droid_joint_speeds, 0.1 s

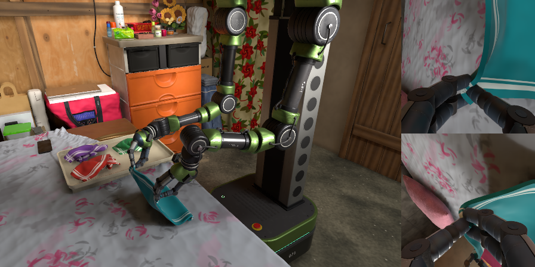R joints 4 -3 88 101 -31 101, 618 -116 620, 59 57 -57, -70 0 -72, 0, tips 0 -5 145, 12 2 147, -12 4 147. L joints -6 8 96 11 -98 -2, 617 121 621, 69 -26 -67, -70 0 -72, 0, tips 0 6 145, 12 -4 147, -12 -2 147. Torso joints 398. Base. Camera 900 842 1192, -48 -77 -41, -85 53 0

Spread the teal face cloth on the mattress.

[0.00, 0.06, -0.10, -0.01, 0.00, 0.02, 1.00, 0.000, 0.000, 0.000, 0.000, 0.000, 0.000, 0.000, 0.000, 0.000, -0.01, 0.06, -0.11, 0.00, 0.05, 0.00, 1.00, 0.000, 0.000, 0.000, 0.000, 0.000, 0.000, 0.000, 0.000, 0.000, 0.000, 0.000, 0.000, 0.00]
